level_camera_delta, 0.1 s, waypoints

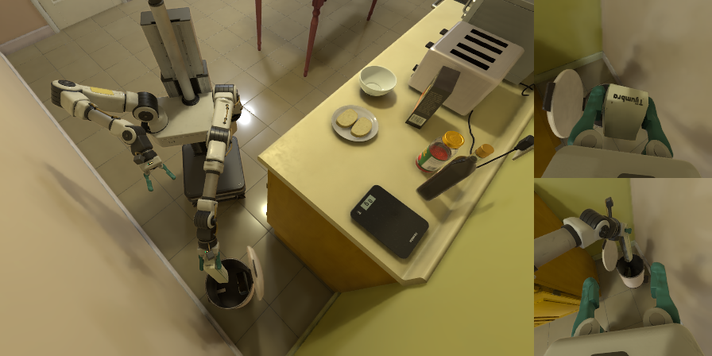R -376 818 404, 47 51 -72, -82 -5 -57, 72. L -205 995 139, 4 69 -72, -100 0 -6, 49. Camera 1741, 1 89 46, 100 -1 0

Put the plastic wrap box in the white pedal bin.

R500510500501499500500 L500510500500500499495
